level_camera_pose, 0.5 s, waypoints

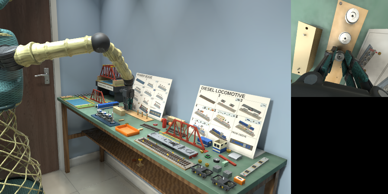R -123 496 1769, -1 100 0, 79 0 62, 26. Base. Camera 529, 1 22 97, 100 -3 0
R469624692499600500579500562026 B500500500

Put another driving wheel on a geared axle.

R468600690500600500579500562016
